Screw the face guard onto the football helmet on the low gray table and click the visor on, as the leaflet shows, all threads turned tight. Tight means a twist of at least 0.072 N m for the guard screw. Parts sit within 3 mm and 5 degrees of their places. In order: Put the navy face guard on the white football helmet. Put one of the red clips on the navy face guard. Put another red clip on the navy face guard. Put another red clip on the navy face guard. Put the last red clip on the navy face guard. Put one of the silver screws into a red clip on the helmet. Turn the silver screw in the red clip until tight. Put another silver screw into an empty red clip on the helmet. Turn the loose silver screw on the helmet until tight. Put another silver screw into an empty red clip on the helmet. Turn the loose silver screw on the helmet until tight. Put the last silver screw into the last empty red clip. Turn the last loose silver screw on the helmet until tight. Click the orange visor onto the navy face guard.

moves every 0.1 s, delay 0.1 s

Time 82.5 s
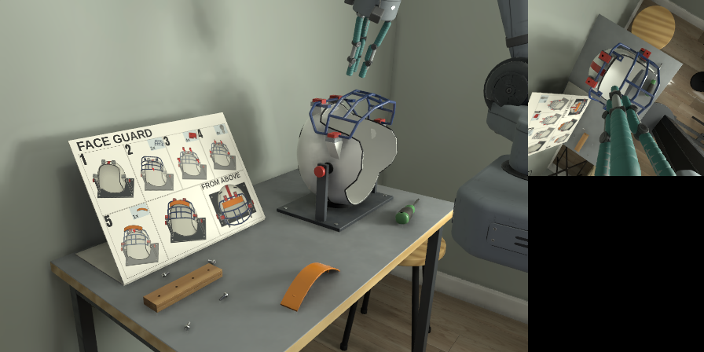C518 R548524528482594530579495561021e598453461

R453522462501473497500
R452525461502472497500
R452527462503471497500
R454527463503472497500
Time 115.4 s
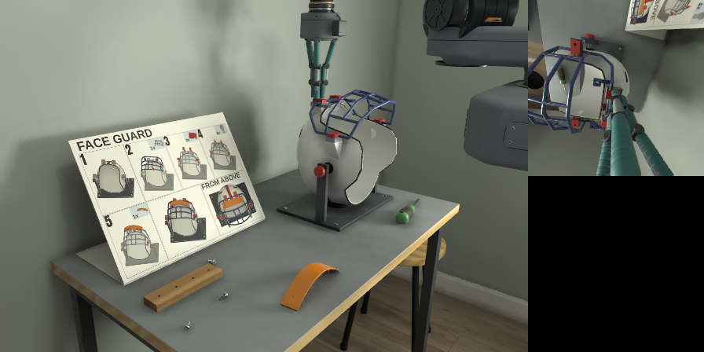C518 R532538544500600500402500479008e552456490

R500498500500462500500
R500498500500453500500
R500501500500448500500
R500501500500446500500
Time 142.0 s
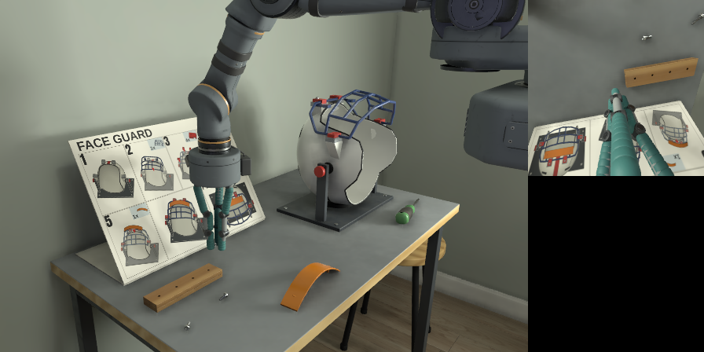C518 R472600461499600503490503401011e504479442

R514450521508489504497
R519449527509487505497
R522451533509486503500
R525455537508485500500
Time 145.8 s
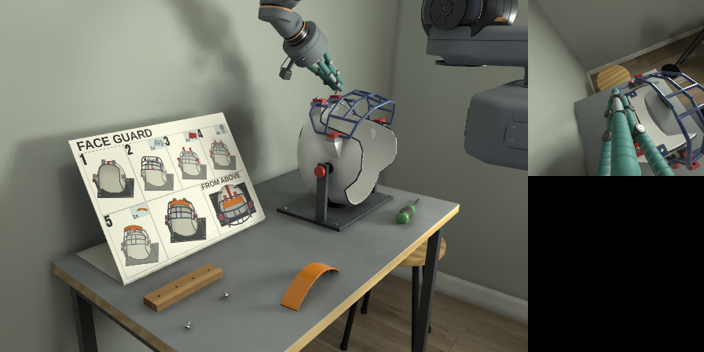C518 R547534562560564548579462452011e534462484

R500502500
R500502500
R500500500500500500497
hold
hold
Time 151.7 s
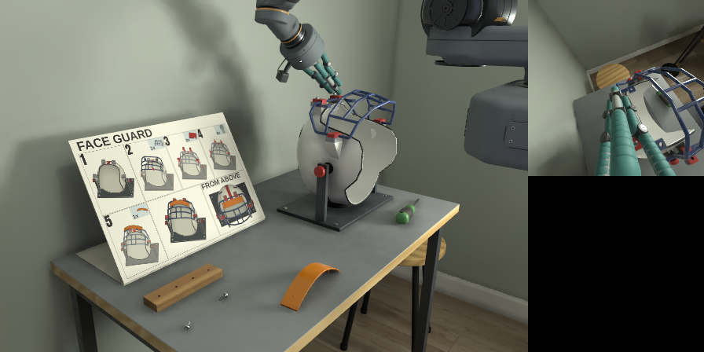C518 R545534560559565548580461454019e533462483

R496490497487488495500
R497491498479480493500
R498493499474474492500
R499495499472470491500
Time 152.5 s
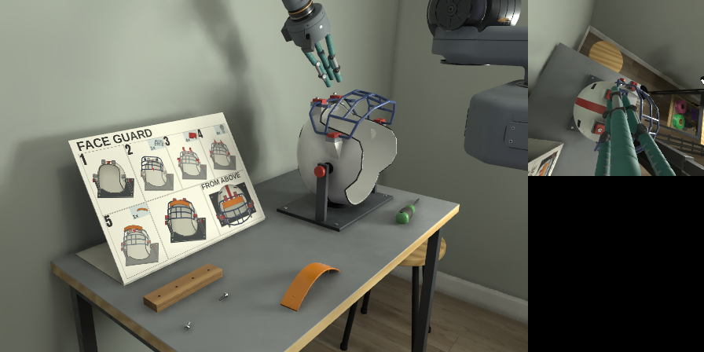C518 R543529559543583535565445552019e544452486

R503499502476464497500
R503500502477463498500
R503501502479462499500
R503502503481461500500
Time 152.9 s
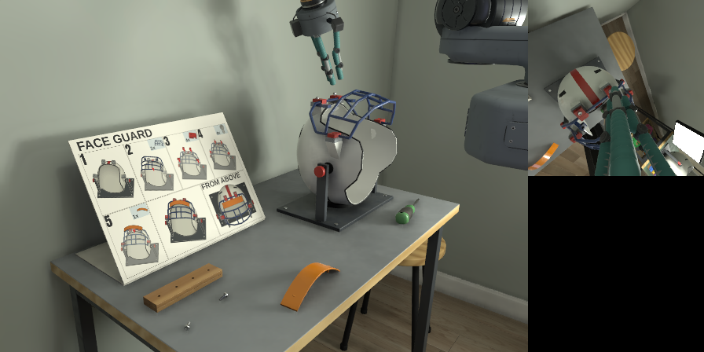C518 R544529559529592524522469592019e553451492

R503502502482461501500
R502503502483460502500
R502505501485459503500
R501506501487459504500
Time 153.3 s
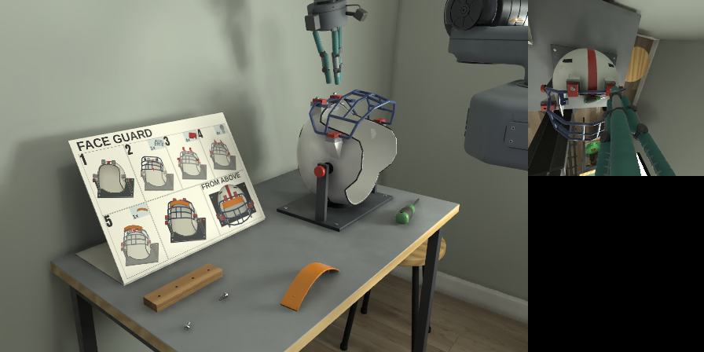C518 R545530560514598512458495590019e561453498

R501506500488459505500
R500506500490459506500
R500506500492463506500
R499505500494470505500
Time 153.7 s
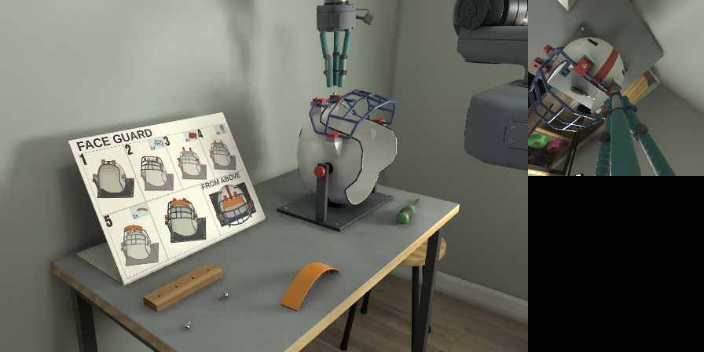C518 R545533560503600503418501558019e567458504

R499503500497481503500
R500502500499491502500
R500500500
hold
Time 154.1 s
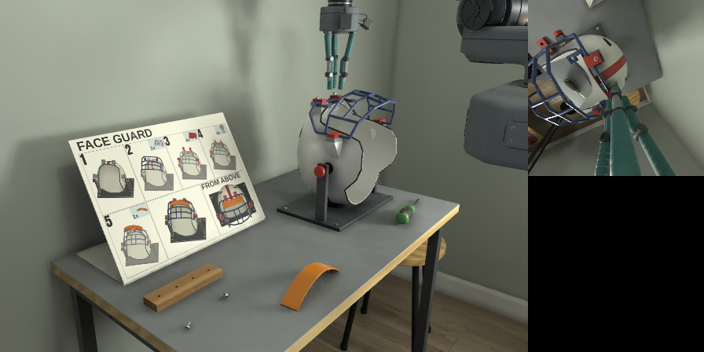C518 R545534560499600500409499542019e569460506

hold
hold
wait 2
R500502500500500500496
R500504500
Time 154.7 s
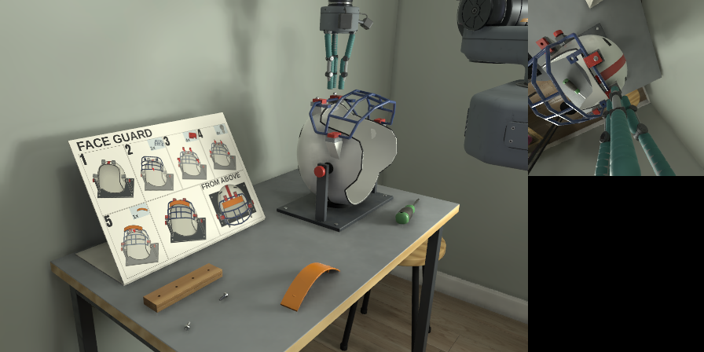C518 R545534560499600500409499542019e569460506

R500507500
R499509500
R500508500
R500504500
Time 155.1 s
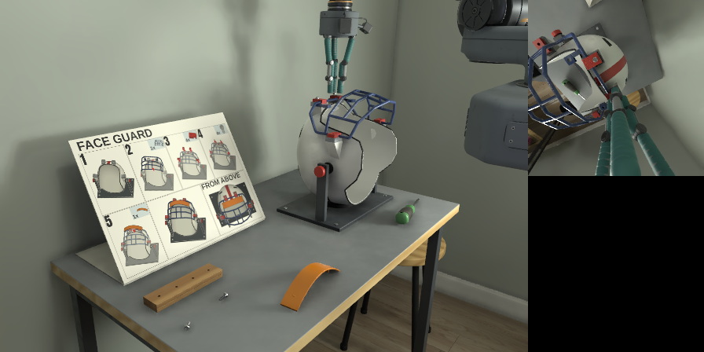C518 R545537560499600500409499542015e569461506

R500501500
hold
hold
R500501501
R500503501
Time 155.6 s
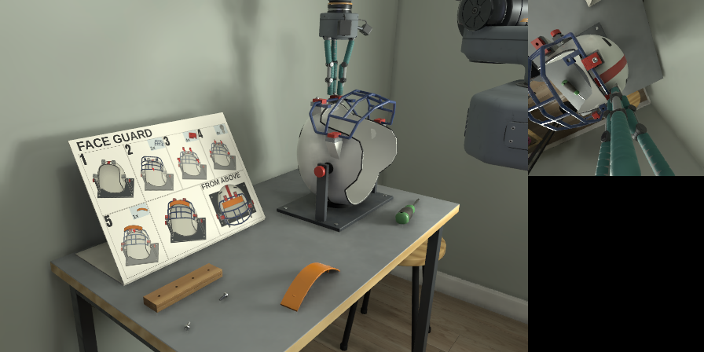C518 R545538560499600500409499542015e569461506

R500505500
R500506499
R500500500
hold
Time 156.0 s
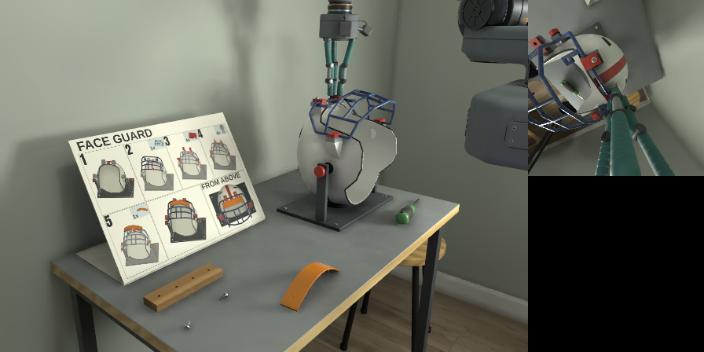C518 R545538560499600500409499542015e569461506

hold
hold
hold
hold
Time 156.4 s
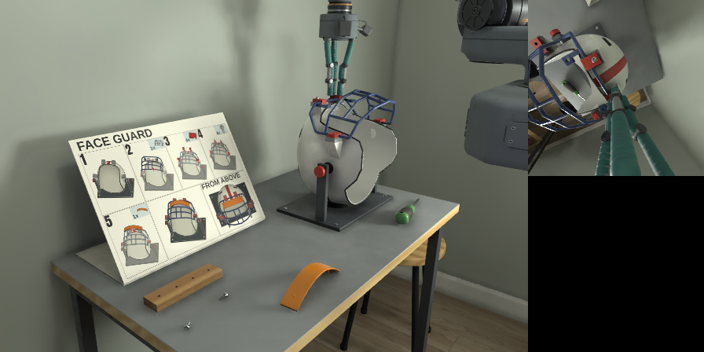C518 R545538560499600500409499542015e569461506

R500499500500500499492
R501499500500503499500
R500499500500518499500
R500499500500535500500
R500499501500549500500
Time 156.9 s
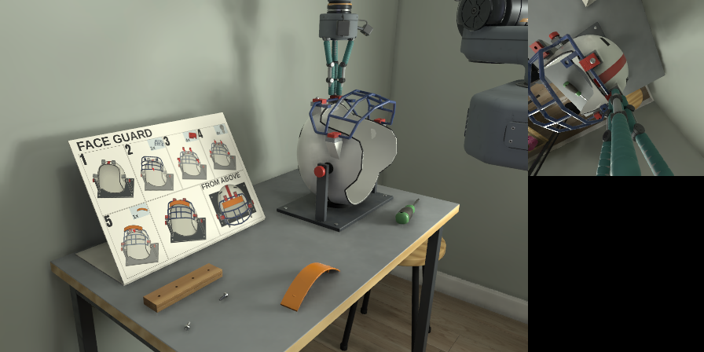C518 R545538560501600500419501559009e568461506

R500499501500556500497
R500499501500559500500
R500499501500559500500
R500499501500559500500
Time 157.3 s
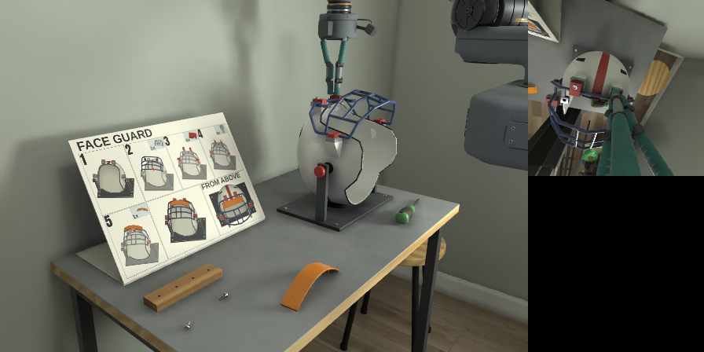C518 R545538560500600500489500599008e566462506

R500499501500559500500
R500499501500560500500
R500499501500560500500
R500499501501559500500
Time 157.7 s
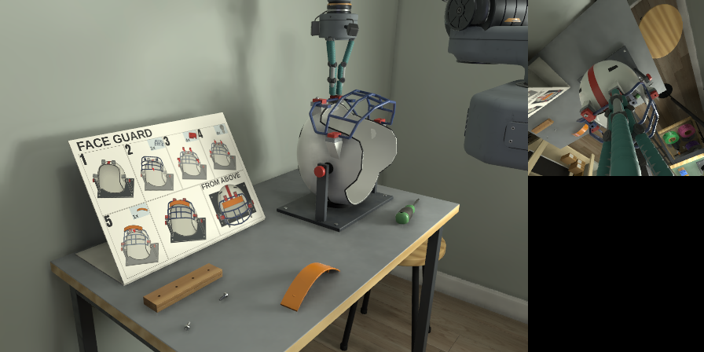C518 R545538560500600499571500570008e564464505

R500499501501558499500
R500499501500559499500e495510499
R501499501500559500500
R501499501501559500500
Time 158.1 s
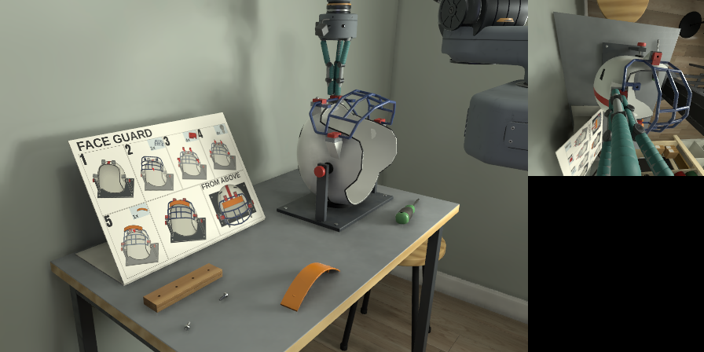C518 R545538560501600499599499489008e562467505

R501499500501559500500e495512499
R501499500500559500500
R501499500500559500500
R501499500500560500500
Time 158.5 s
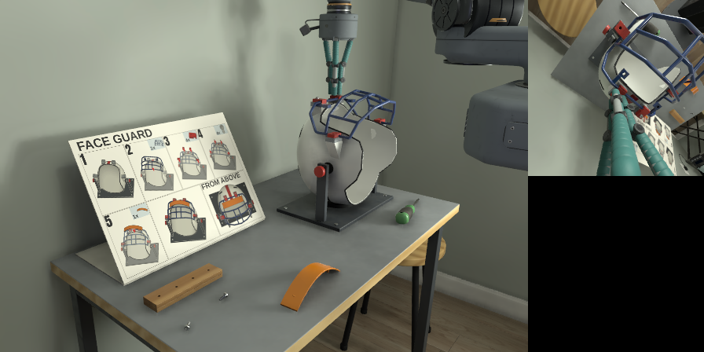C518 R545538560500600499554499416008e561472504

R501499500500559500500
R501499500500558499500
R501499500500559499500
R501499500500559500500e500502501
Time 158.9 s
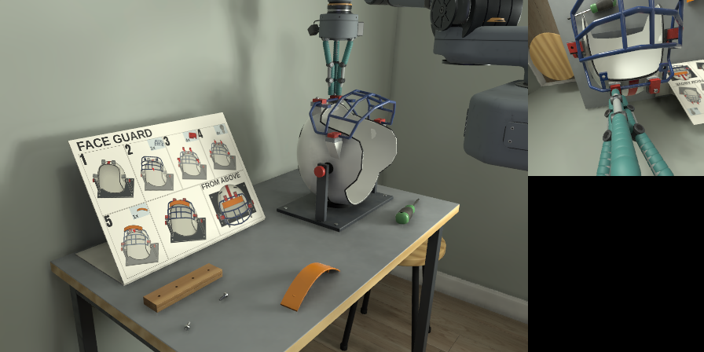C518 R545538560500600500458500409008e560476505

R501499500500559500500
R501499500500555499500e500497500
R501499500500547499500
R501499500500528500500
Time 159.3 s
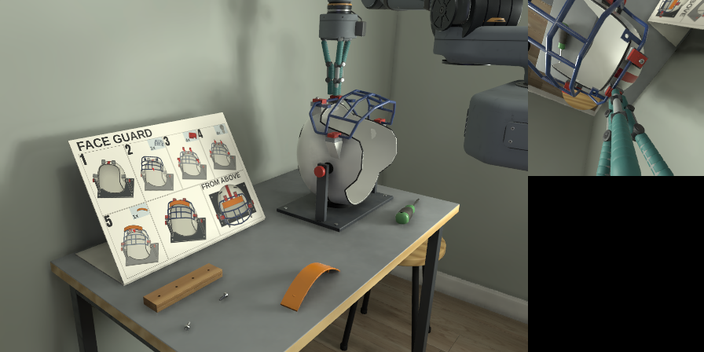C518 R545538560501600500408500461008e560476505

R501499500500510500500
hold
R501499500500500500500
R501499500500497500504
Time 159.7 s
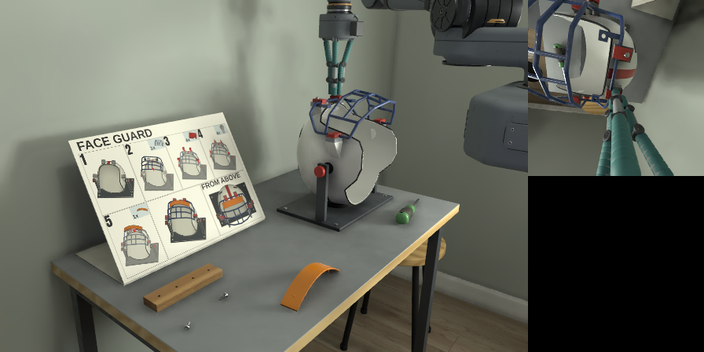C518 R545538560500600500403500477008e560477505

R500499500500482500500
R500499500500464500500
R499500499500452500500
R498500500500447500500
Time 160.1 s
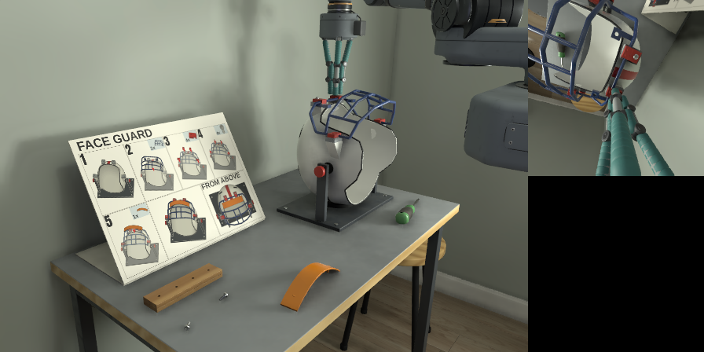C518 R546538560501600500423500436012e561473505

R498500499500444500500
R500500500500444500500
R500500500500445501500
R500500501500444501500
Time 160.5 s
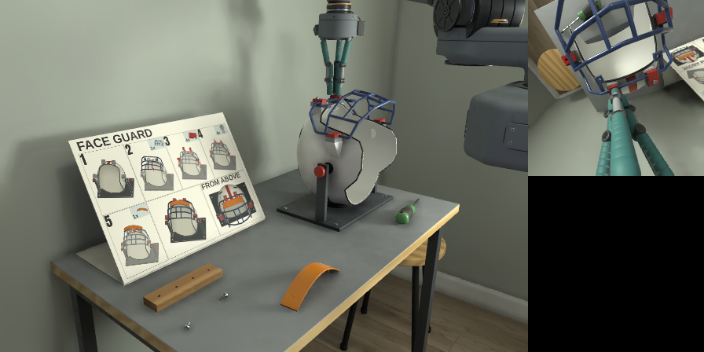C518 R545538560501600500486500401012e562468504

R500499501500444500500e502493500
R500500500500444500500
R499500500500445501500
R500500500500445501500
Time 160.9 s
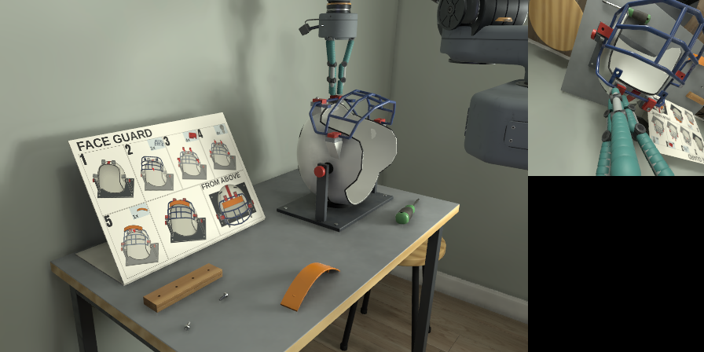C518 R545538560501600500565499424012e563465505

R501500500500444500500
R500500500500444500500
R499500500500445500500
R500500500500444501500
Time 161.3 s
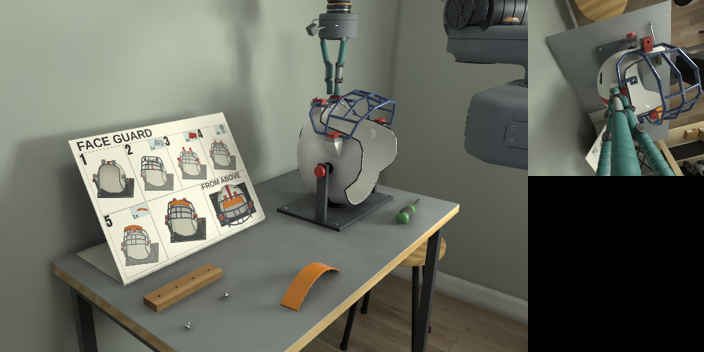C518 R545538560501600500600499498012e565462505

R500499500500444501500
R500499500500444500500
R500500500500445500500
R500501500500444500500
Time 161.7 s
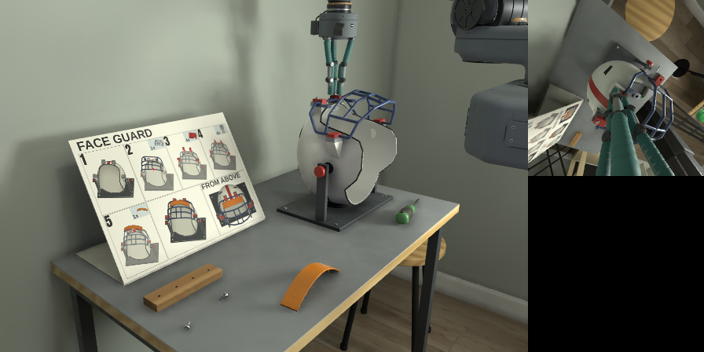C518 R545537560501600500567500574012e567461506

R501500500500444500500
R500500500500445500500
R500500500500444500500
R500500500500444500500
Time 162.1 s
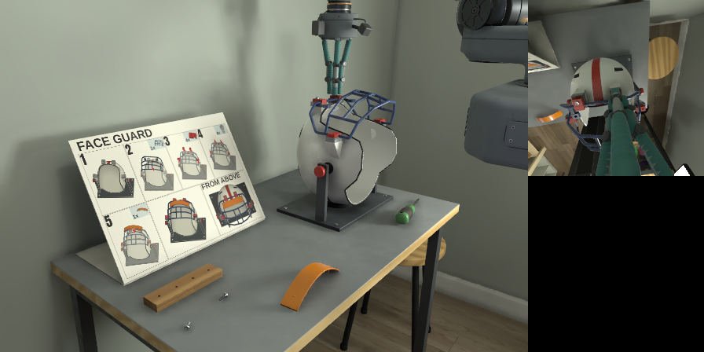C518 R545538560500600500490500600012e568461506

R500500500500447500500
R500500500500456500495
R500500500500490500500
R500500500500525500500
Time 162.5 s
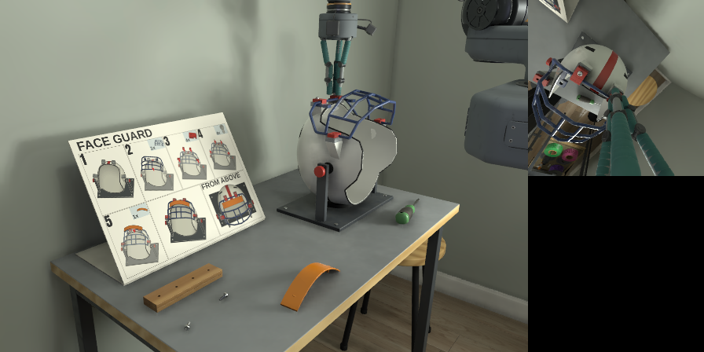C518 R545538560500600500432500574009e569462507

R499500500500546500500
R499500500500554500500
R500500500500555500497
R500500500500555500500
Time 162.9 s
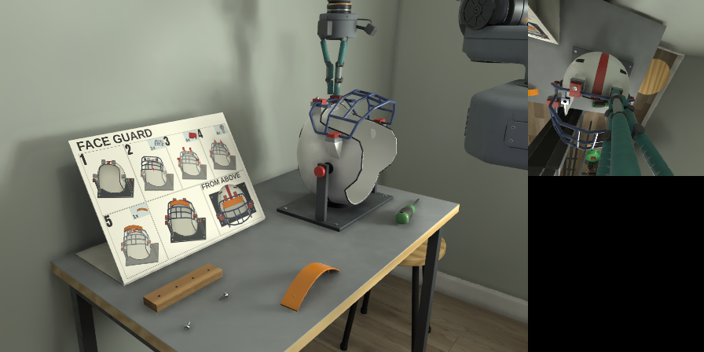C518 R545538560500600500501500600008e568461506

R500500501500555500500
R500500500500554500500
R500500501500555500500
R500500500500555500500
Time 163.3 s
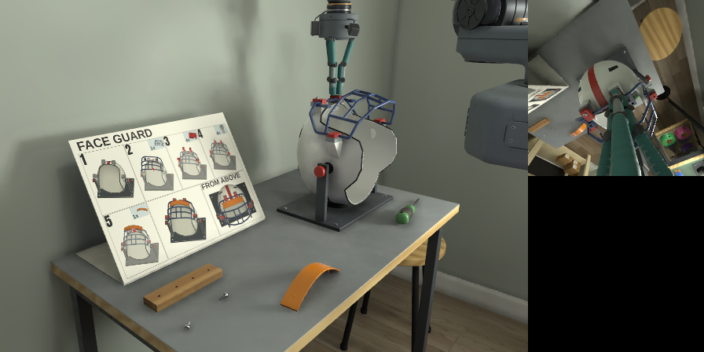C518 R545538560501600500567499574008e566461506

R500499500500555500500
R500499500500555500500
R500499500500555500500
R500499500500555500500
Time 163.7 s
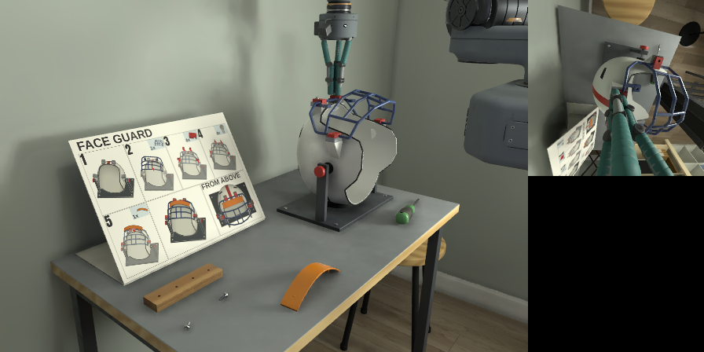C518 R545538560501600500600499490008e565463505

R500499500500555500500
R500499500501555500500
R500499500501555500500
R500499500500555500500
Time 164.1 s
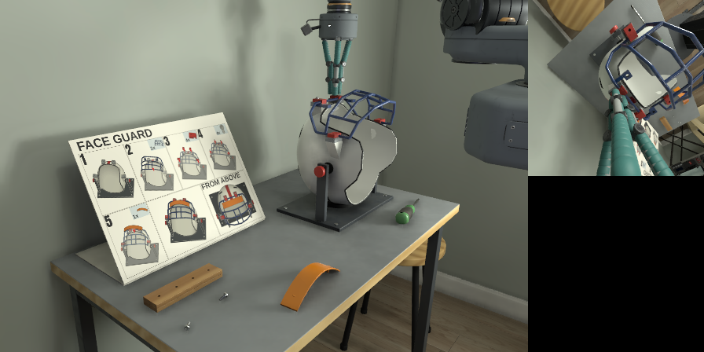C518 R545538560500600500560500420008e563464504

R500499500500555500500
R500499500500554500500e495513500
R500499500500554500500
R500499500500555499500
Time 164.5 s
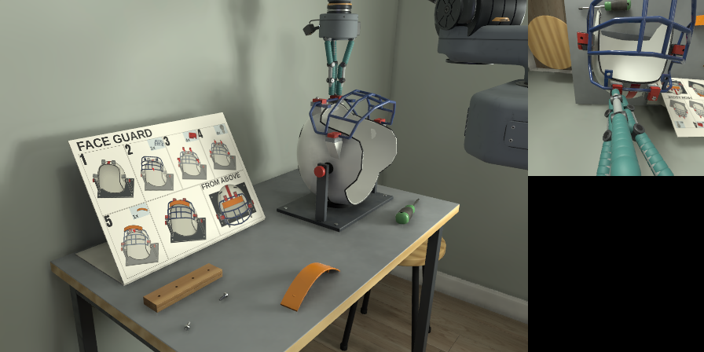C518 R545538560500600500492500400008e561469504

R500499500500555499500
R500499500500555500500
R500499500500555500500
R500499500500554500500
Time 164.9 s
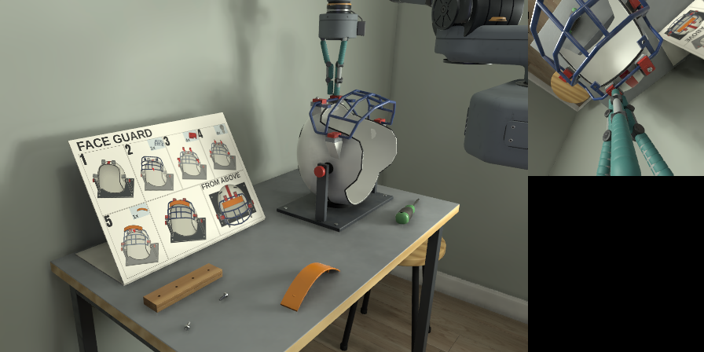C518 R545538560500600499421500439008e561474505

R500499500500552500500
R500499500500547499500
R500499500500528499500e500500500
R500499500500510500500
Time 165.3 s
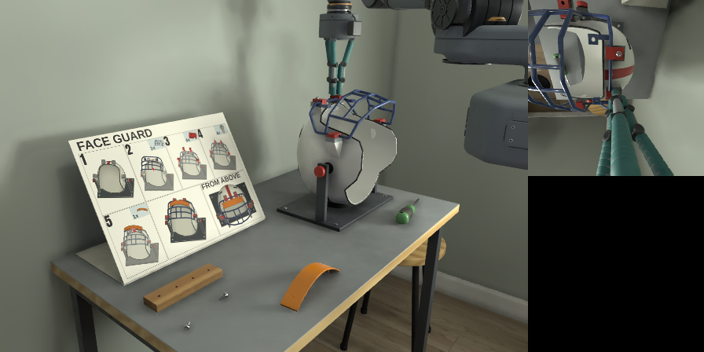C518 R545538560501600499400501507008e560477505

hold
hold
R500499500501481500504
R500499500501462500500
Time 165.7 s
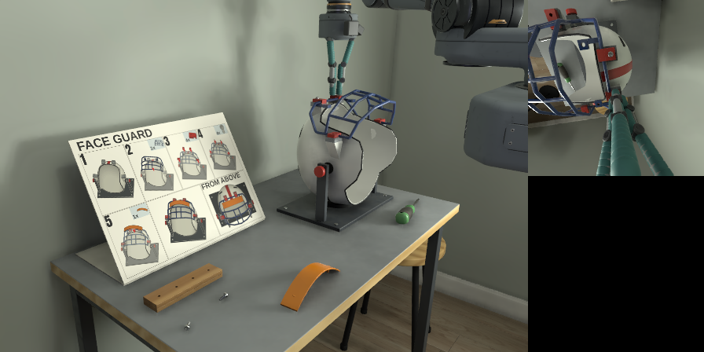C518 R545538560501600500400501507008e560476505

R500499500500452500500
R501501500499448500500
R500501501500446500500
R499500500500445500500
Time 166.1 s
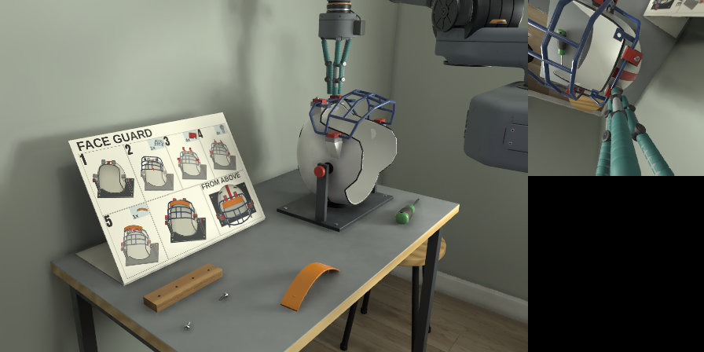C518 R545538560501600500428500430012e561471504

R499499499500444500500
R501500500500445501500
R501500501500445501500
R500499501500445500500
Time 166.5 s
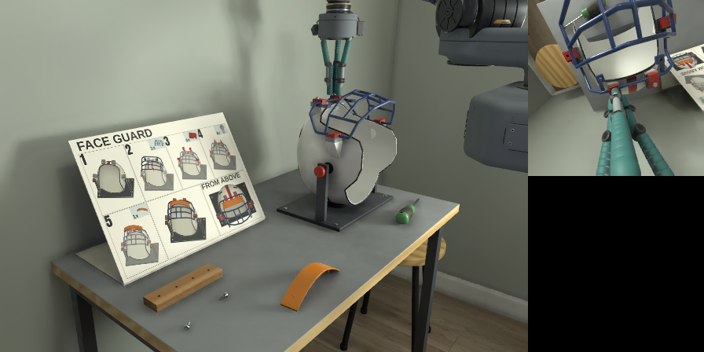C518 R545538560501600500493500400012e563466504

R499500500500445500500
R499500500500445501500
R500500500500446501500
R501500500500446500500
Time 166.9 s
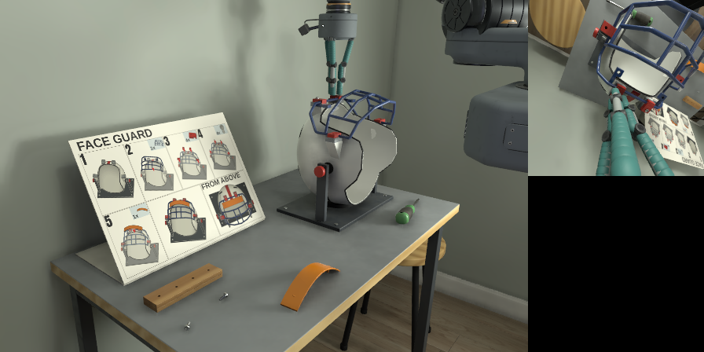C518 R545538560500600500570500428012e565463505

R500500500500445500500
R500499500500444500500
R500500500500446500500
R500500500500446501500
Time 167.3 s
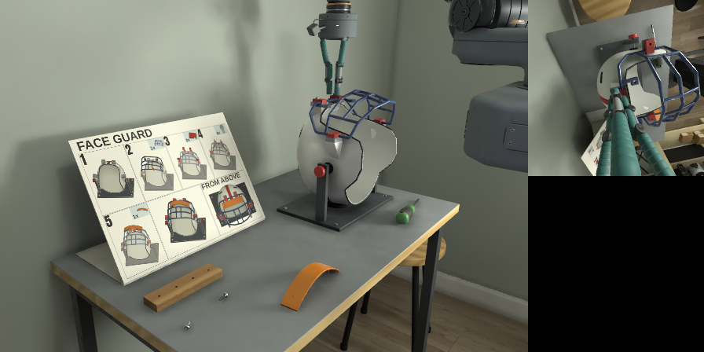C518 R545537560501600500600499503012e567462506

R500500500500445501500
R500500500500445500500
R500500500500445500500
R500500500500444500500
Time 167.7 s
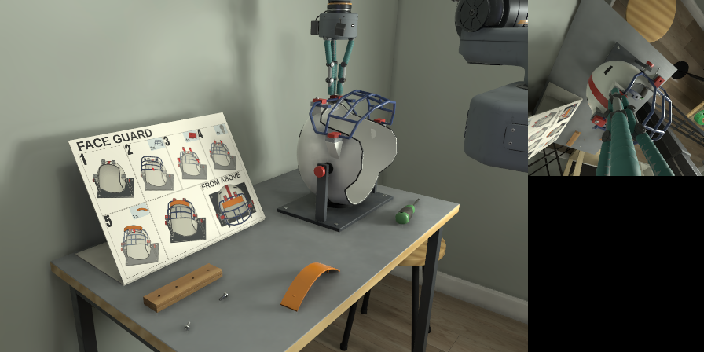C518 R545538560500600500566500575012e568462506

R500500500500444500500
R500500500500445500500
R500500500500445500500
R500500500500446500500
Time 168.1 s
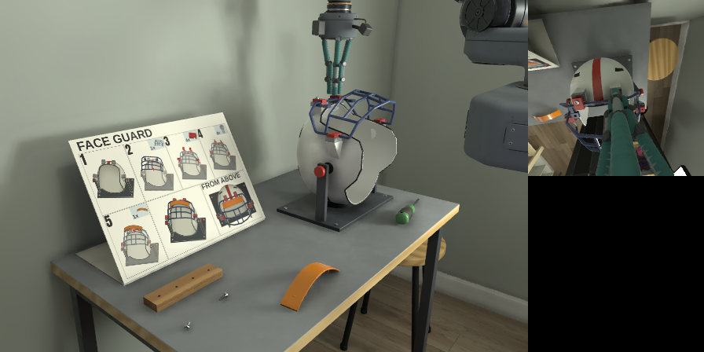C518 R545537560500600500488500599012e569463507

R500500500500447500500
R500500500500456500495
R500500500500489500500
R500500500500526500500
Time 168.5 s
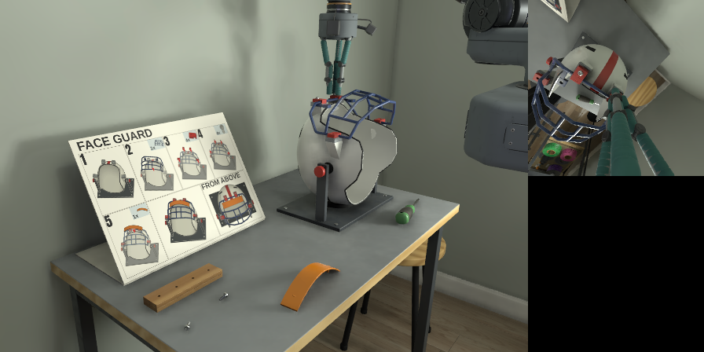C518 R545538560500600500429500570011e570463507

R499500500500546500500
R499500500500553500500
R500500500500554500497
R500500500500555500500
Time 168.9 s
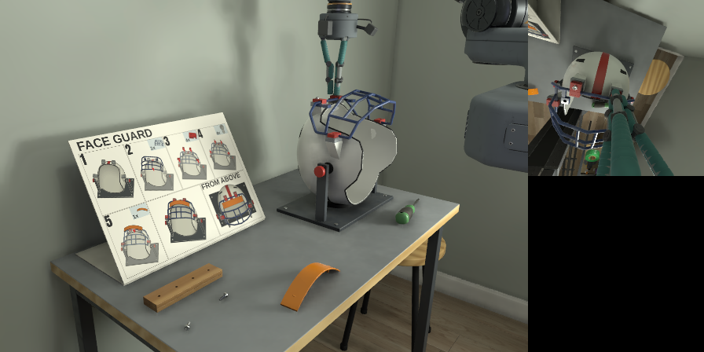C518 R545538560500600500489500599008e569462506

R500500500500555500500
R499500500500555500500
R499500500499555500500
R499500500499554500500
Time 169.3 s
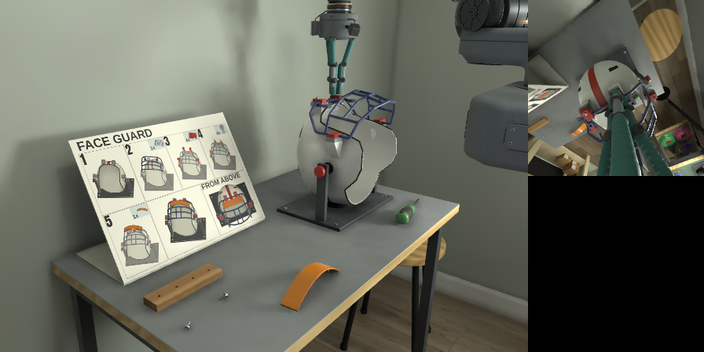C518 R545538560500600500566500575008e567462506

R500500500500554500500
R500500500500555500500
R500500500500555500500
R500500500500555500500
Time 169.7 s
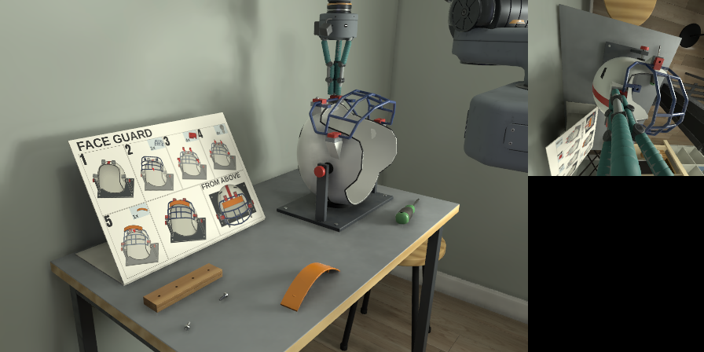C518 R545538560500600500600500502008e565463505

R500500500500555500500
R500500500500555499500
R500500500500555499500
R500500500500555500500
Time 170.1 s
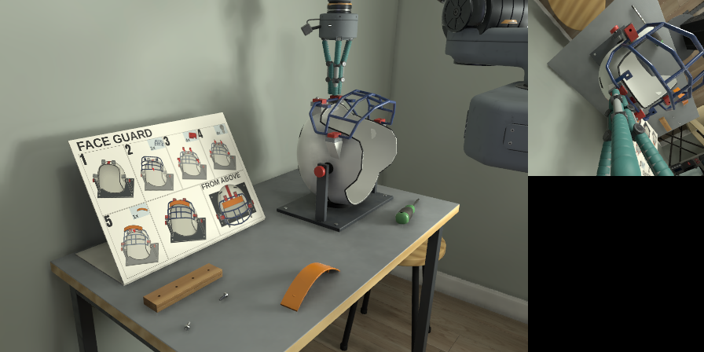C518 R545538560501600500568499427008e564465505

R500500500500554500500
R500500500500555500500
R500500500500555500500
R500500500500555499500
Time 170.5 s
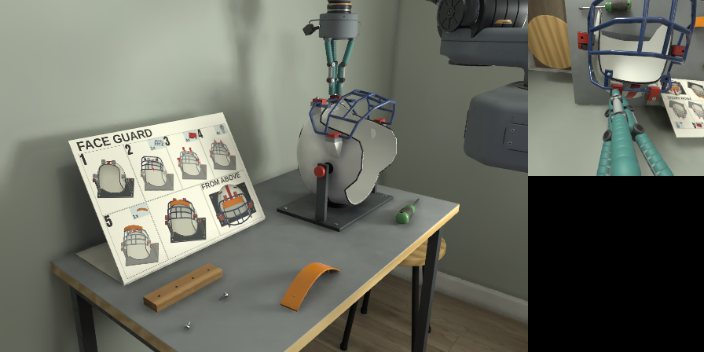C518 R545538560500600499482499402008e562468504

R500500500500554499500
R500500500500555500500
R500500500500555500500
R500500500500555499500
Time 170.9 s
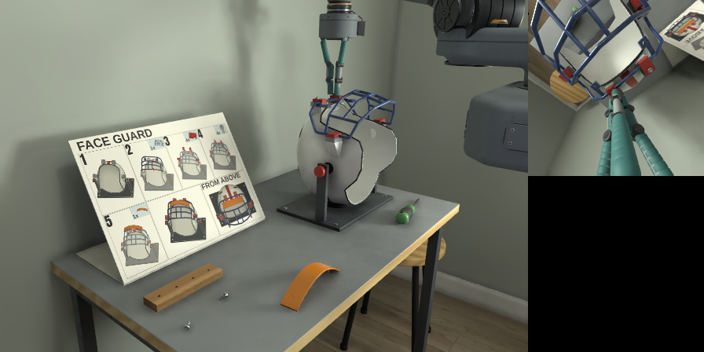C518 R545538560500600500421500438008e561472504

R500499500500552499500
R500499500500547500500
R500499500500528500500
R500499500500509500500
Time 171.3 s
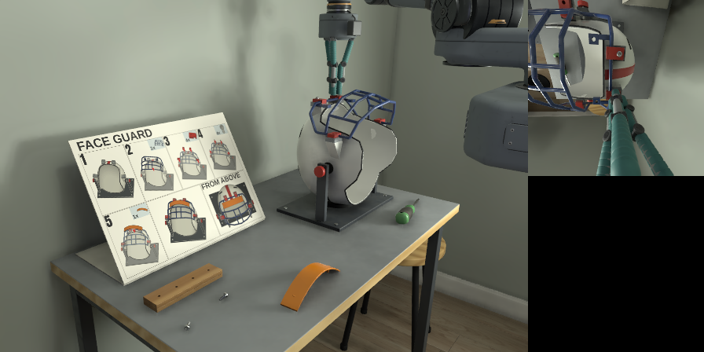C518 R545538560500600500400500506008e561476505

hold
hold
hold
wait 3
R500498500501482500505
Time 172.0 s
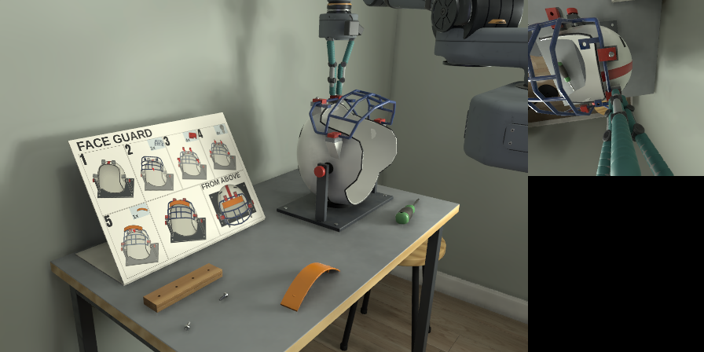C518 R545538560500600499400500509008e561476505

R500498500501463500500
R500499500500452500500
R501501500500448500500
R500501501500446500500
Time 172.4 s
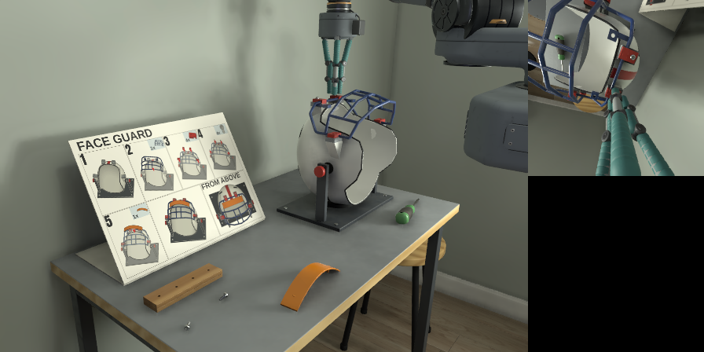C518 R545538560500600500422500437013e561471504

R499499500500445500500
R500500500500445500500
R500500500500445500500
R500500500500445500500
